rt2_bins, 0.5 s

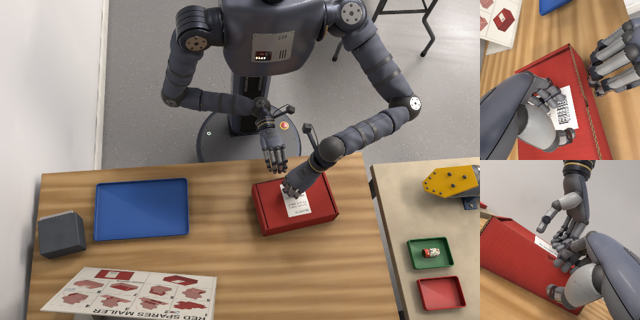R 385 19 67, 75 10 -66, 65 6 76, 28, tips 15 26 125, 21 68 125, 4 68 125, -13 69 122, -28 71 109. L 460 56 109, -8 19 -98, -35 91 20, 42, tips 15 -20 125, 22 -79 126, 4 -76 126, -12 -74 122, -27 -77 110. Base. Camera 924 -246 1383, -40 9 -91, 14 99 4

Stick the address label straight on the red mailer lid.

0 136 59 172 129 114 150 146 128 128 128 128 128 128 128 128 128 128 128 128 127 129 128 129 182 165 110 119 143 90 128 129 128 127 132 129 128 129 128 128 122 128 128 127 128 128 128 128
